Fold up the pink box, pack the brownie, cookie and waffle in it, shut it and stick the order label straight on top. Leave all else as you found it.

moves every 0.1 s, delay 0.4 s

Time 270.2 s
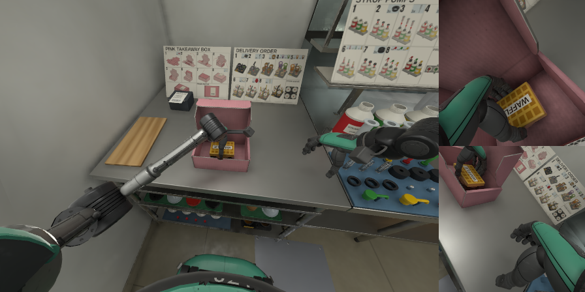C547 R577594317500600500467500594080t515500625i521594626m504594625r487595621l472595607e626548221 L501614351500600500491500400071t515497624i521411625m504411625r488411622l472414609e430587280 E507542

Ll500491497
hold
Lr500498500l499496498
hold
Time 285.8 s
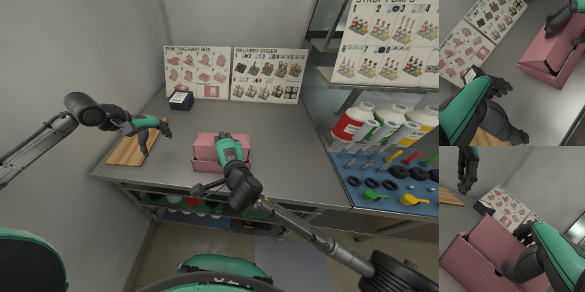C547 R500600331490582556484443580055t516523623i521594625m504592625r488588622l473584611e583596245 L445592335500600500448500414088t515505624i521402625m503402625r487401622l473402606e381564251 E507542

R499506494492500499500l499502499
R500508495494500499500t500498500i500499501l500501500
R500509495496500499500m500498500r500498500
R500510495497500499500i500497501r500498500
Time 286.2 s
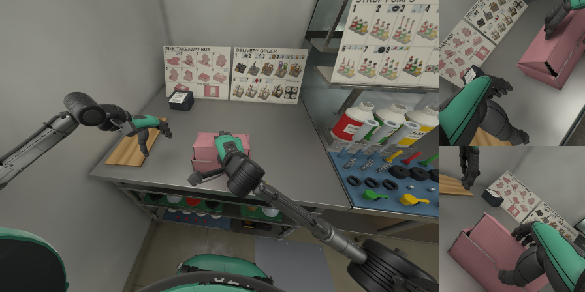C547 R500599329492592539483460590076t515508624i521599625m504598625r488592622l473590609e580595250 L445592335500600500448500414088t515505624i521402625m503402625r487401622l473402606e381564251 E507542

R500511495r500498500
R500510496499500500500i501497500m500497500r500499500e503500498
R500508496499500500500
R500505498i501498500
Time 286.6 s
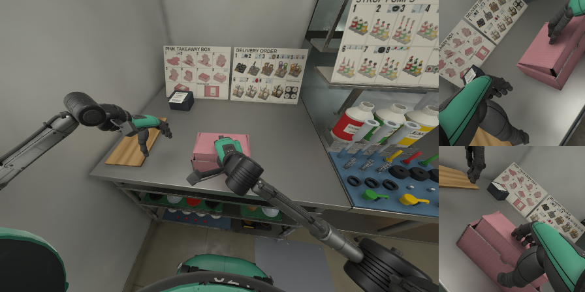C547 R500603326494595532482467593080t515505624i521600625m504598625r488591621l473591609e578595251 L445592335500600500448500414088t515505624i521402625m503402625r487401622l473402606e381564251 E507542

hold
Ri500499500m500497501r500501500
hold
Ri499500500
